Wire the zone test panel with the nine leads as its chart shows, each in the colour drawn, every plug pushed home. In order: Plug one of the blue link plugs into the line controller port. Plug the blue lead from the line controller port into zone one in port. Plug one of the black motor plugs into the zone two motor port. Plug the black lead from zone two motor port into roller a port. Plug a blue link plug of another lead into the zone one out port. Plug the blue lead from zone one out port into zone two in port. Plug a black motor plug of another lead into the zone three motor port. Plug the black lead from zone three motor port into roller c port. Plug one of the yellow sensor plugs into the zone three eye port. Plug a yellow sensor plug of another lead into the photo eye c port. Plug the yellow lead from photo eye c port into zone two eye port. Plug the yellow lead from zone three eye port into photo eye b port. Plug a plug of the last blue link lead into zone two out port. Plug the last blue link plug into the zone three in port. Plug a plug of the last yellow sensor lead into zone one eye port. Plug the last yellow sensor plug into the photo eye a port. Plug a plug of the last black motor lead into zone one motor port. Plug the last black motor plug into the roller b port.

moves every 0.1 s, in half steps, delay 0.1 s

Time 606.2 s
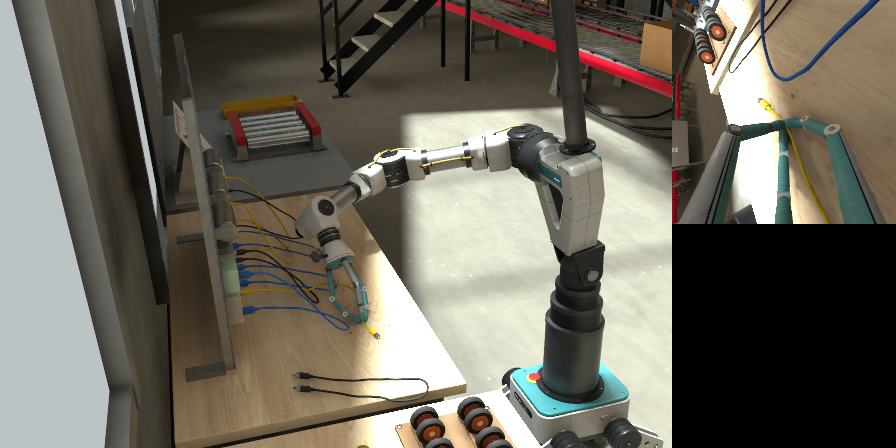C525 R504739629531569435469572562000t500497701i507503701m494502702e535688749

Rm516492493
R502504499
hold
hold
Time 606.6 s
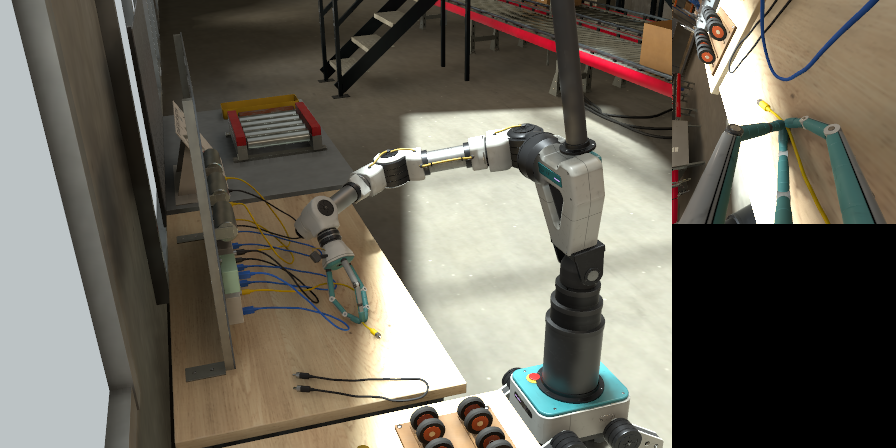C525 R504739629531569435469572562000t500497701i507503701m494502702e535688749

hold
hold
hold
hold
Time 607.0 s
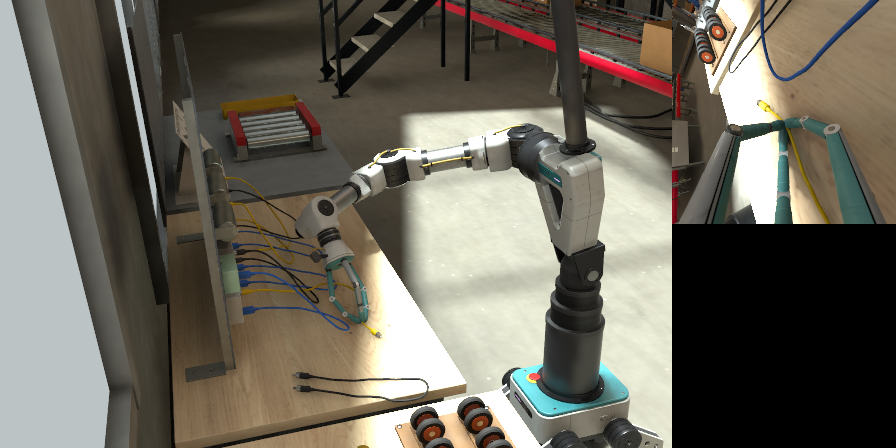C525 R504739629531569435469572562000t500497701i507503701m494502702e535688749

hold
hold
hold
hold
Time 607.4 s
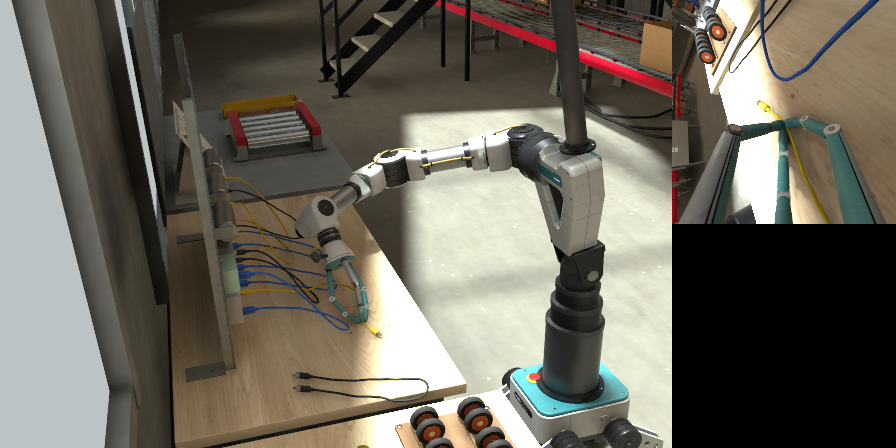C525 R504739629531569435469572562000t500497701i507503701m494502702e535688749

hold
hold
hold
hold
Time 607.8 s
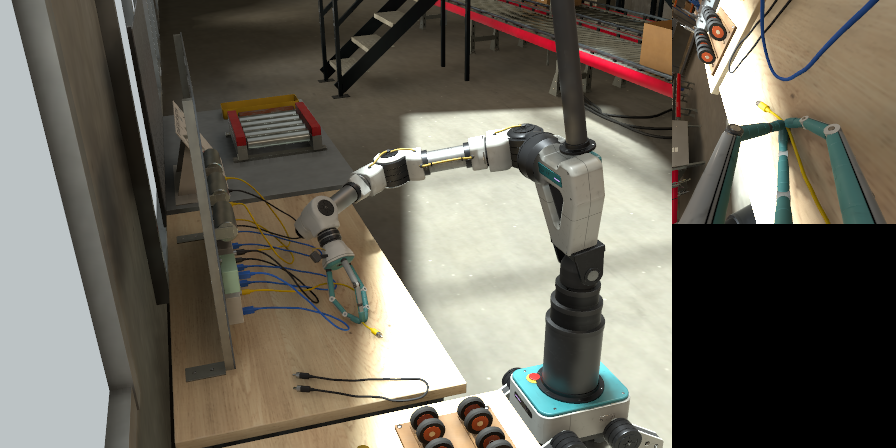C525 R504739629531569435469572562000t500497701i507503701m494502702e535688749

hold
hold
hold
hold
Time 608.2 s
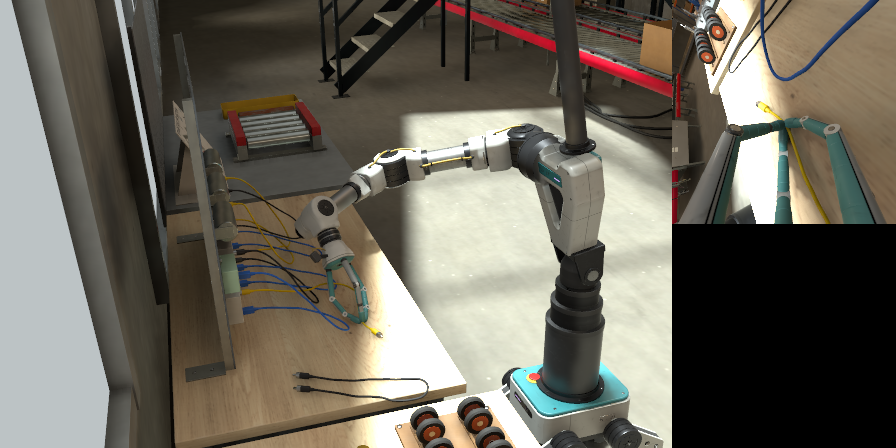C525 R504739629531569435469572562000t500497701i507503701m494502702e535688749

R502500499
R502498499t500507497i490495496m511495495
R502496499t500496498i499501497m501501496
R503494497t500489499i506504498m493505498
